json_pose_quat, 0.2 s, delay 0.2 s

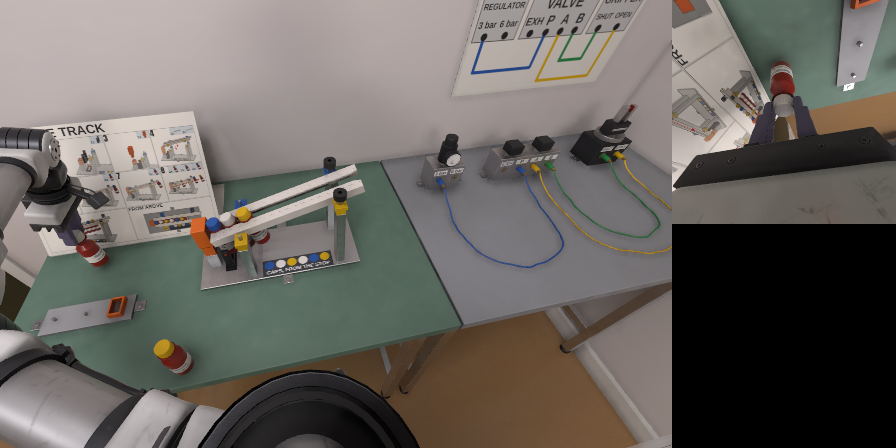R 773 454 118, 3 28 -96, -100 5 -1, 26. Base. Camera 247 -16 626, 64 -14 -75, -21 -98 0
{"arm": {"position": [0.773, 0.454, 0.118], "rotation": [0.106, -0.681, 0.718, 0.091], "gripper": 0.026}, "base": [0.000, 0.000, 0.000]}

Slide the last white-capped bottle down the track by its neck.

{"arm": {"position": [0.773, 0.367, 0.185], "rotation": [0.084, -0.687, 0.718, 0.076], "gripper": 0.017}}
